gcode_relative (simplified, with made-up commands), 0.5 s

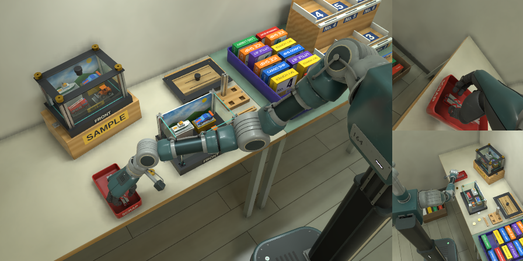R 664 -312 40, 5 -16 -99, 97 26 1, 30, tips 15 23 125, 24 68 126, 6 68 125, -10 42 58, -22 41 52. Base. Camera 639 327 1130, -22 -59 -78, -94 34 0

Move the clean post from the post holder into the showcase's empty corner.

G91 G1 X-9.3 Y-5.7 Z126.2 A0.0 B-0.2 C-1.3 S52.8
M100 (thumb) 0.0 -4.2 0.0
M100 (index) 0.0 5.8 0.0
M100 (middle) 0.0 5.8 0.0
M100 (ring) 0.1 -0.3 4.3
M100 (little) -0.1 -1.1 4.3
